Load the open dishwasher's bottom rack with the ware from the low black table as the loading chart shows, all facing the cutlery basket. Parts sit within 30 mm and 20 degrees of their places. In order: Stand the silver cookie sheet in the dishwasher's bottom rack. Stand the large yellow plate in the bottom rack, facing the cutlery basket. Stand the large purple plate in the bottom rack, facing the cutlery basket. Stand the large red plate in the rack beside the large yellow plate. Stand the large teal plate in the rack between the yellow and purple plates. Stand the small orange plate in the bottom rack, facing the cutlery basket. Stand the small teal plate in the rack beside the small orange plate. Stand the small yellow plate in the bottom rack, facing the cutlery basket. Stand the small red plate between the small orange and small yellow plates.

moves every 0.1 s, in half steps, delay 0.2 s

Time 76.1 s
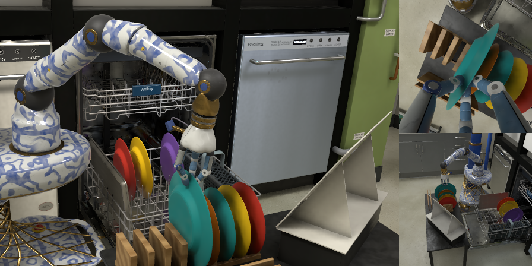C521 R504646542487599499589512545000t500490647i506504646m494504647e442566581

Ri483488486m518488485
hold
R500496500
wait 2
R500484500
R500470500
R499448502
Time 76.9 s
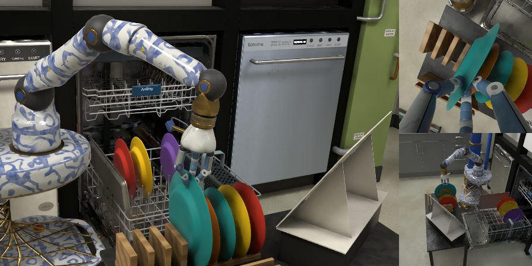C521 R504646542487599499589512545000t500491646i504504645m496504646e443566581

R497428508
R491408520
R481406538
R468424561
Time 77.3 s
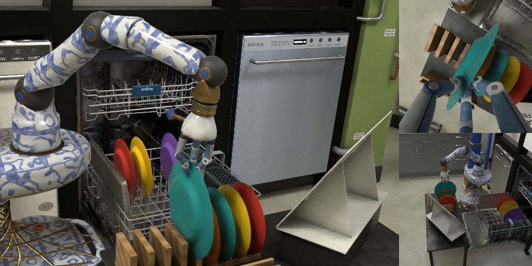C521 R504636543487599499589512545000t500491646i504504645m496504646e441563583

R457448581
R453472594
R453488600
R458498604
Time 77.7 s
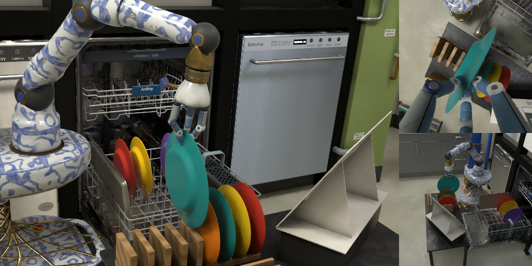C521 R497620555488599499589512545000t500491646i504504645m496504646e432552591

R461504607
R469508610
R475512610
R482518608m519488485
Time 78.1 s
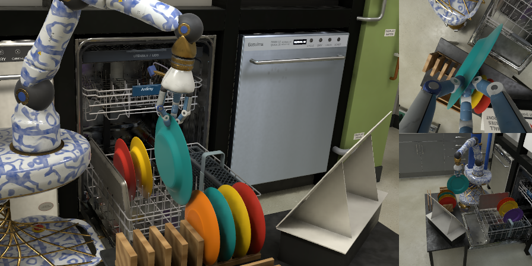C521 R488620578488599499589511545000t500491646i503504645m496504646e420542603

R487522610
R493524607
R494526608
R496528609e512504515
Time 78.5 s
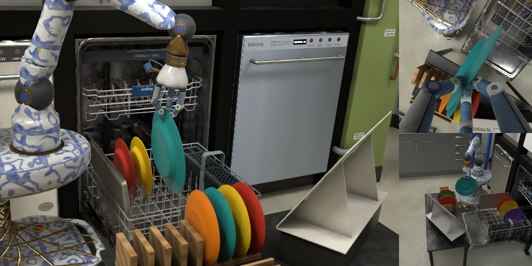C521 R484624602488599499589512545000t500491646i503504645m496504646e414539610

R496528609
R496526604
R496526609
R497526607
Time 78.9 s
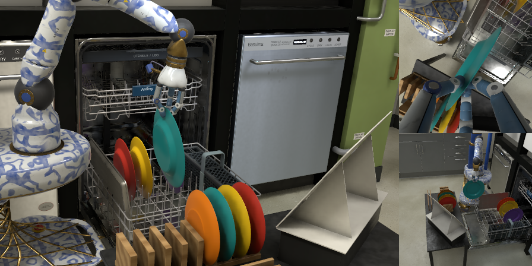C521 R484631626487599499589512545000t500491646i503504645m496504646e417540614

R497526607
R497526607
R497528607
R495528606
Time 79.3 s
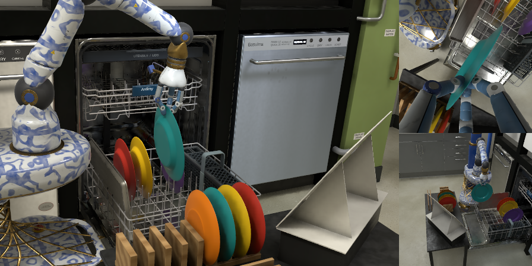C521 R483638649487599499589512545000t500491646i503504645m496504646e423543620

R497526607
R495526606
R493528607
R489532606
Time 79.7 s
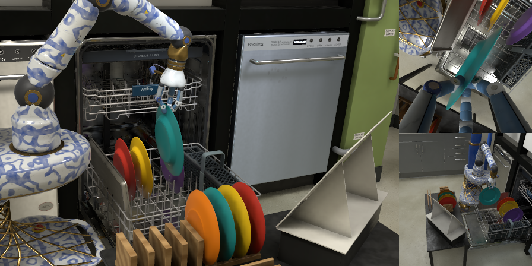C521 R483645673487599499589512545000t500491646i503504645m496504646e431548630

R486534603
R482536602
R478538600
R472540598
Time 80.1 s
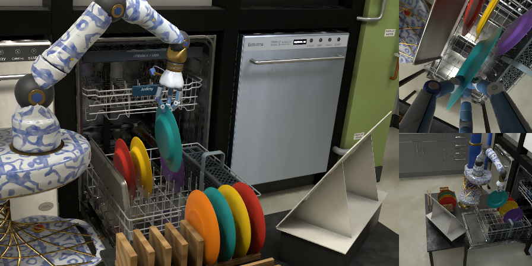C521 R480653697487599499589512545000t500491646i503504645m496504646e438557643

R467542595e511552561
R464546593
R463546589
R463540576
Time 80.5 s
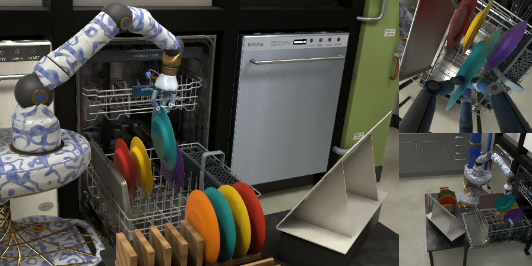C521 R474662719487599499589512545000t500491647i503504645m496504646e440568657

R470532562
R479520542
R488512523500500500500
R497502509
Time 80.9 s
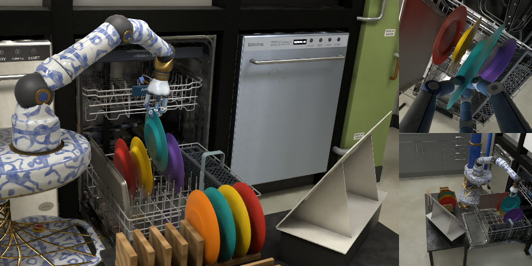C521 R467672736487599499589512545000t500491646i503504645m496504646e439580670

R499498504
hold
hold
R502504501502498501500
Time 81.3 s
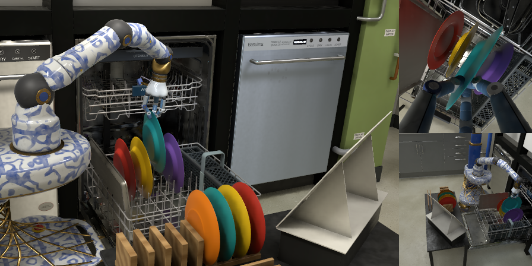C521 R465674739487599499589512545000t500491647i503504645m496504646e438583673

R502514501502496501500
R504530501500494500500
R506542502
R511546506500498500500
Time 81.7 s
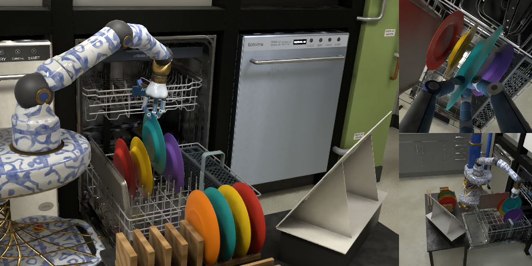C521 R465676739487599499588512546000t500491647i503504645m496504646e439584673

R518542510
R521540512
R522538510
R515534505
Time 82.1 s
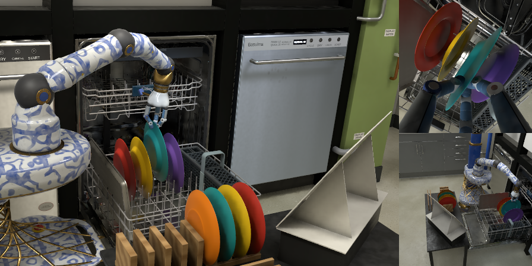C521 R468687741487599498587512548000t500491646i503504645m496504646e440593676

R509530503i483489487
R506528502
R502528501
R501522503
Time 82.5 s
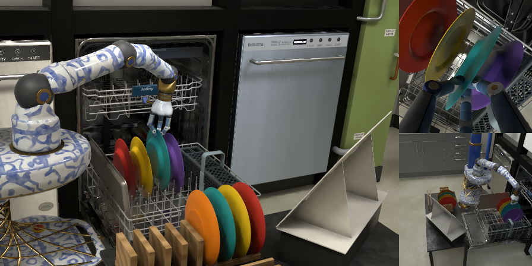C521 R471695742487599498587512548000t500491646i503504645m496504646e441602678

R500520500t500513493i487491491m514491490
R500510500t500505498i495497497m505497497
Rt500499500i501500500m499500500
Rt500499500i501500500m499500500
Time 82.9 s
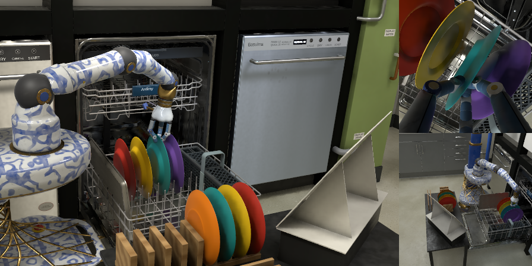C521 R471701743487599498587512548000t500491647i503504645m496504646e441607679

Rt500499499i501500499m499501499
Rt500499499i501501499m499501499
Rt500495499i504503499m495503499
Rt500488499i510505501m489506500
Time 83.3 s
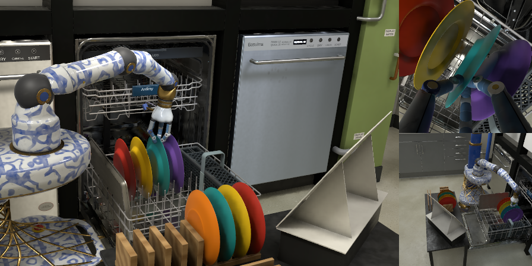C521 R471701743487599499587512548002t500488647i506505645m494505647e441607679

Rt500485499i513506501m488506500
Rt500491500i511505502m490505501
Rt500499501
hold
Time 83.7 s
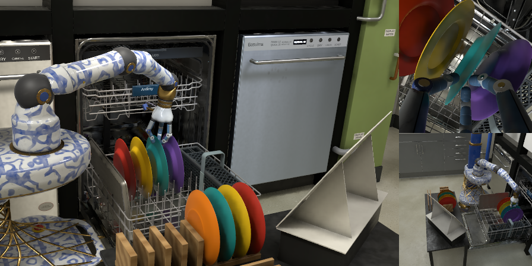C521 R471701743487599499587512548022t500477646i514509645m485509646e441607679

hold
Rt500501500
hold
hold
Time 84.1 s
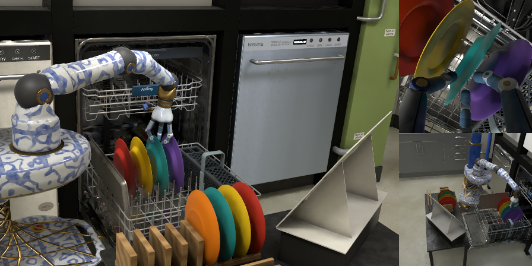C521 R471702743487599499587512548032t500476647i520512647m479512646e441607679

R500486500
R502468501
R504440495
R507420486t500499500i502501500m499501500
R512418460
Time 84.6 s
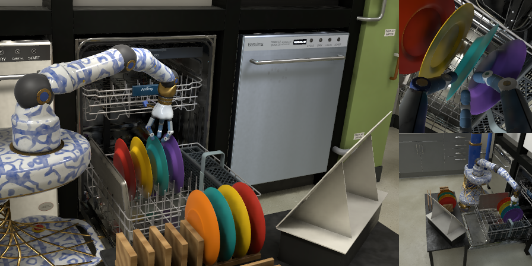C521 R472697743487599499587512548032t500476647i520512647m479512646e441605679

R515432433
R518450411497500501500m499500500
R520468399e517428432
R519476395e514436429
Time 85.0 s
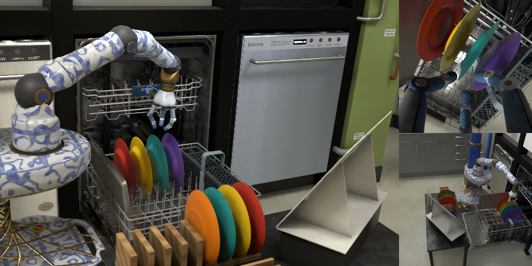C521 R474681732488599499587511548034t500475647i522513647m479513647e443587671

R519476395e507442430
R519476395e503448436
R521476395496502501500e499452436
R521476395
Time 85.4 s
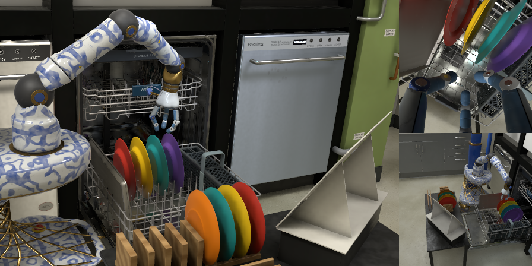C521 R478675709488599499587512548035t500475647i522513647m478513647e445572656

R521478395
R519478395
R519476395
R521476395
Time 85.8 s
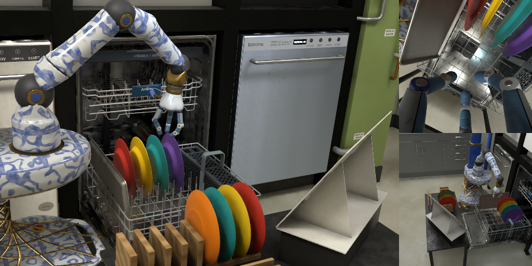C521 R483670686488599497587512547035t500475647i522513647m478513647e444562642

R521476395
R519476396498502499500
R519476396
R521478397496500501500
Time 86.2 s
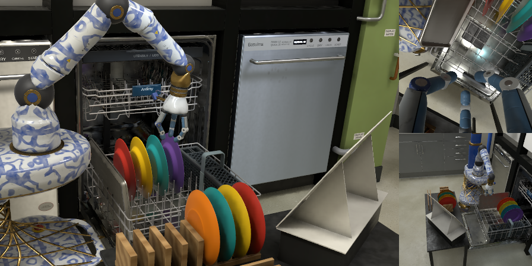C521 R487665663488599497588512547035t500475647i522513647m478513647e441555629

R521478397
R519478396
R519476395
R521476397498502499500
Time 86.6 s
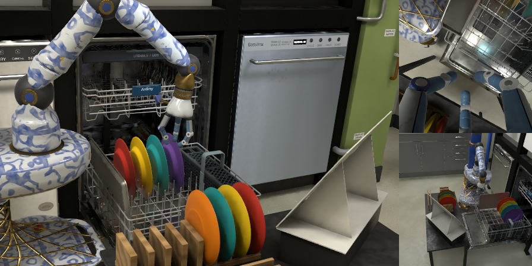C521 R491660640488599496588513546035t500475647i522513647m478513647e437551619

R521478397
R519478395e495500458
R521476395e497502459
R521476397e500504464
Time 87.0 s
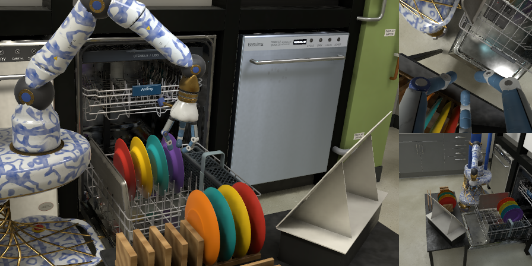C521 R495655617488599496588513545035t500475647i522513647m478513647e435549611

R520478399498500499500e502508465
R521482395
R526484395496502499500
R529488398
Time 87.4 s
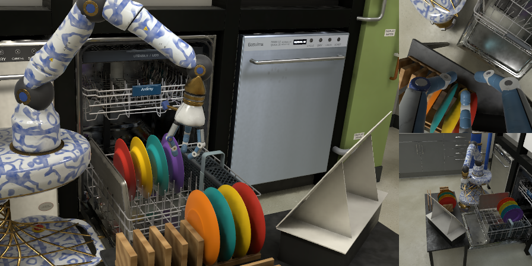C521 R499650593488599495588513545035t500475647i522513647m478513647e434550602

R531492397
R536498396
R539502399
R540508408
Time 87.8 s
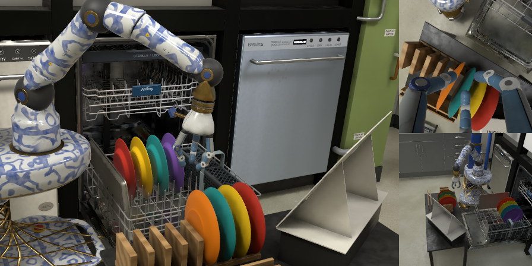C521 R505647570488599494589513544035t500475647i522513647m478513647e438556593

R539510418
R529510440
R519506462
R510502482498500499500
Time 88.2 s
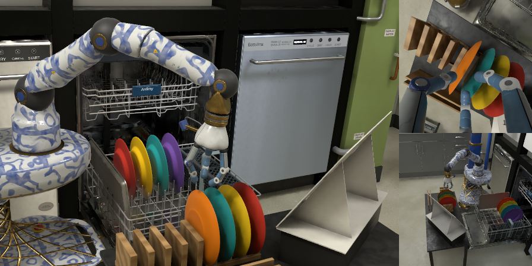C521 R513649551488599494589514544035t500475647i522513647m478513647e446568584

hold
hold
hold
hold
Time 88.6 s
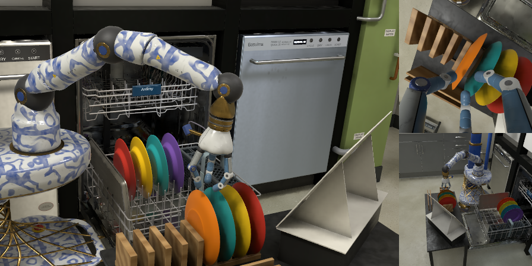C521 R515650548488599494589514544035t500475647i522513647m478513647e449573582

R500508500
R498518499
R497528497500502500500
R495534496t500503500i498498500m502499500
R494534498t500506500i496497500m504498500
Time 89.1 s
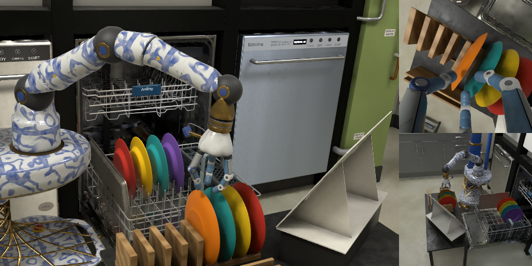C521 R515652548488599494589514544035t500475647i522513647m478513647e449573582

R492528497i496497500
R493520496t500506500i495498500m504497500
R492516497t500506500i495498500m504497500
Rt500506500i495498500m504497500
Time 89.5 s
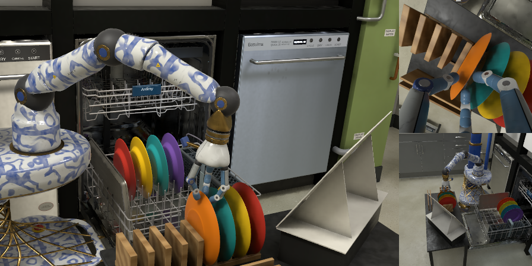C521 R514659547488599494589514543027t500480647i519511647m481511647e449574581

R498502499t500506500i496497500m505498500
Rt500506500i496497500m505498500
Rt500506500i495497500m505498500
Rt500501500i495497500m505497500
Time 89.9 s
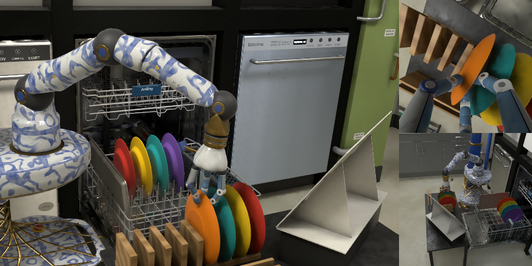C521 R513661546488599494589514543015t500487647i514508647m485508647e449574580

Rt500500499i495496499m505496499
Ri494496499m506496499
Ri494496499m505496499
Rm505496499
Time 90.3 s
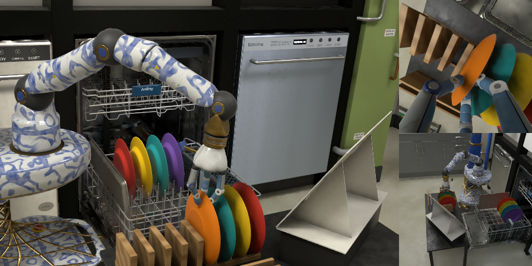C521 R513661546488599494589514543007t500488648i510506648m490507647e449574580

Rt500507497i494496496m506496496
Rt500512494i488493491m512493491
Rt500516492i484490488m516490488
R500496500
R502488501
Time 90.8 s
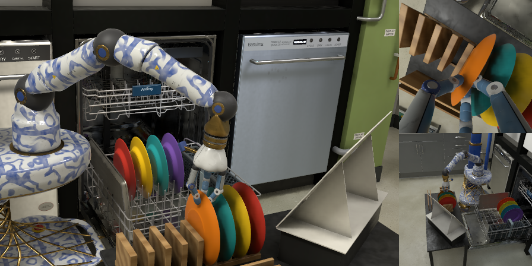C521 R513661546488599494589514543001t500489647i506504647m494504646e449574580

R502476501
R499454502
R496432505
R493414514
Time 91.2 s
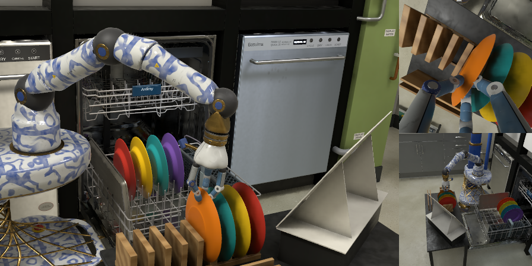C521 R513658546488599494589514544001t500489647i506504646m494505646e449573581

R487408525
R479422542
R472446558e462448525
R465470577
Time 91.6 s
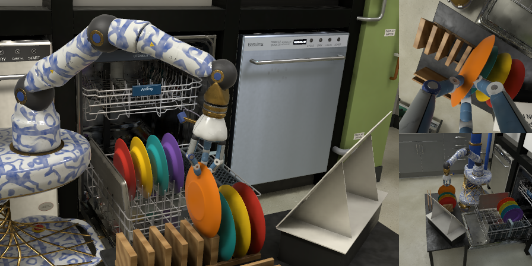C521 R511640551488599493589513543001t500489647i506505646m494505646e444566584

R460488590
R464500600
R469508602
R477516602
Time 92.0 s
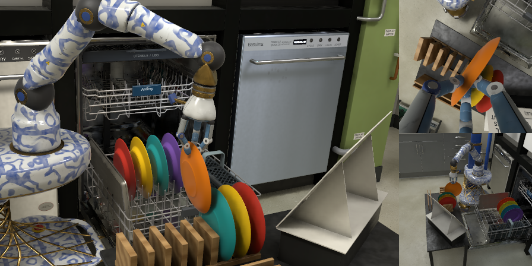C521 R503635568488599493589513543001t500489647i505504646m494504646e435554592

R481520604
R486524601
R489528600
R491528600
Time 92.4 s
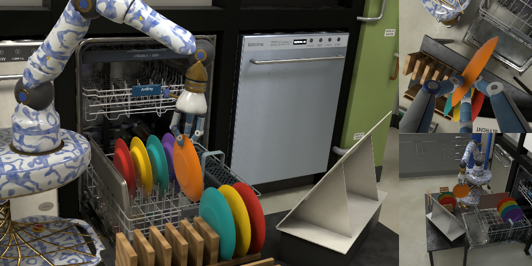C521 R499639591488599493589514543001t500489647i505504646m494504646e430548601

R493528601
R491530600502498501500
R490532598
R488536597
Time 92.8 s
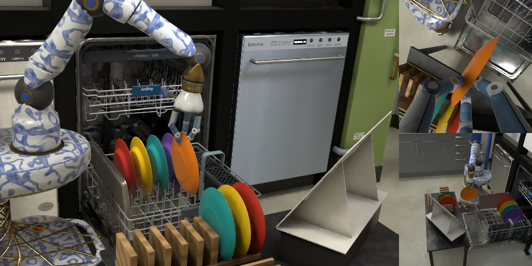C521 R497646613488599493589514544001t500489647i505504646m494504646e432548608

R486540597500500500500
R481544593e522516529
R478548590
R476550587
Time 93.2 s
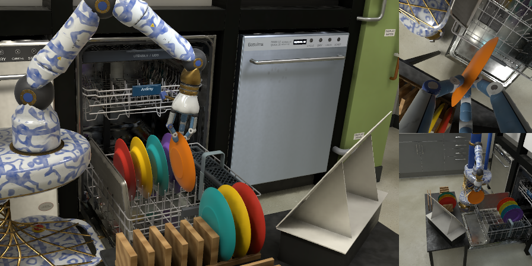C521 R494655635488599493589514544001t500489647i505504646m494504646e436550616

R473554586
R468558580
R468562576
R466564573
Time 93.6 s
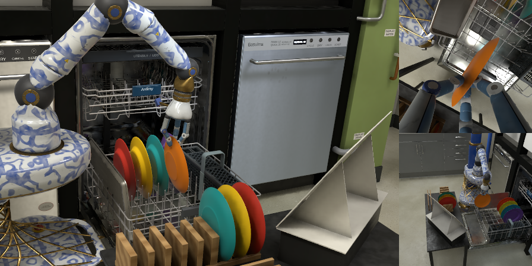C521 R489668654488599493589514544001t500489647i505504646m494504646e441555624

R466562569
R469554559
R475544548
R482528534
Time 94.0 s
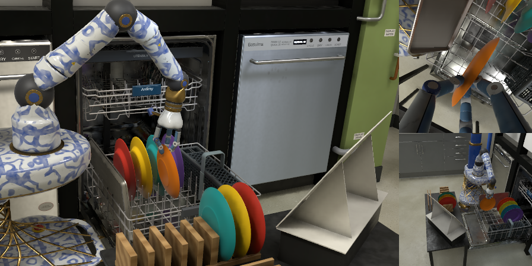C521 R482682670488599493589514544001t500489647i505504646m494504646e446562635

R489516519
hold
R499500502
hold
